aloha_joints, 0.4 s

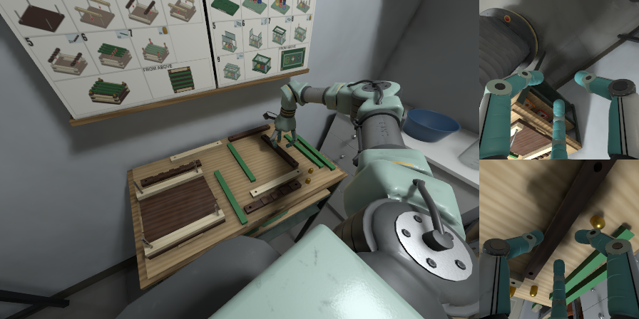R joints 96 64 -115 68 -105 86 -109, 493 -557 192, 0 0 -100, -7 -100 0, 50, tips 0 -33 147, 29 16 147, -29 16 147. L joints 122 88 -116 134 133 -114 -24, 300 401 297, 0 0 -100, 29 96 0, 49, tips 0 33 147, 28 -17 146, -28 -16 147. Torso joints 430. Base. Head -34 46. Camera 91 -46 716, 57 -39 -72, -57 -82 0
[2.123, 1.533, -2.018, 2.335, 2.316, -1.992, -0.411, 0.35, 0.000, 0.033, 0.147, 0.028, -0.017, 0.146, -0.028, -0.016, 0.147, 1.669, 1.125, -2.012, 1.191, -1.832, 1.496, -1.911, 0.35, 0.000, -0.033, 0.147, 0.029, 0.016, 0.147, -0.029, 0.016, 0.147, 0.430, 0.000, 0.000, 0.000, -0.601, 0.798]

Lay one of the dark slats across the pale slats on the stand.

[2.123, 1.532, -2.018, 2.335, 2.316, -1.992, -0.411, 0.35, 0.000, 0.033, 0.147, 0.028, -0.017, 0.147, -0.028, -0.017, 0.147, 1.611, 1.128, -1.995, 1.191, -1.814, 1.428, -1.885, 0.35, 0.000, -0.033, 0.147, 0.029, 0.016, 0.147, -0.029, 0.016, 0.147, 0.430, 0.000, 0.000, 0.000, -0.600, 0.797]
